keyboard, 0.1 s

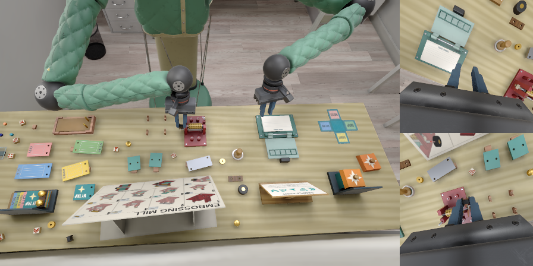R -48 785 404, -1 95 -32, -100 0 2, 17. L 301 771 457, 9 95 -29, -96 1 -26, 25. Base. Camera 1722, 3 91 42, 100 -4 0

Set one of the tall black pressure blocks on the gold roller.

R> d24 f1 w9 q1 x9
